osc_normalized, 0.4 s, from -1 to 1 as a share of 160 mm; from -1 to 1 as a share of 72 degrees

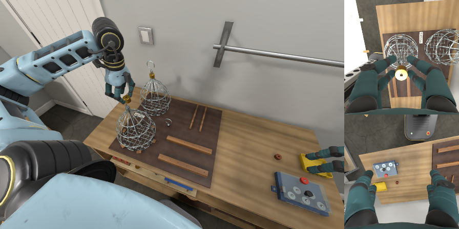R 386 -273 349, 0 0 -100, 0 100 0, 112, tips 19 -66 131, 19 66 131, -19 66 131, -19 -66 131. L 351 402 324, -2 15 -99, 100 9 0, 20, tips 19 18 131, 19 -18 131, -19 -21 133, -19 21 132. Base. Head 30 50. Camera 119 39 664, 56 32 -77, 50 -87 0

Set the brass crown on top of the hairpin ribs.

[0.002, 0.002, 0.000, 0.000, 0.000, 0.000, -1.00, 0.000, 0.000, 0.000, 0.000, 0.000, 0.000, 0.000, 0.000, 0.000, 0.000, 0.000, 0.000, -0.007, 0.023, -0.130, 0.000, 0.000, 0.000, 0.64, 0.000, 0.000, 0.000, 0.000, 0.000, 0.000, 0.000, 0.013, -0.008, 0.000, -0.009, -0.007, 0.000, 0.000, 0.000, 0.000, 0.000]
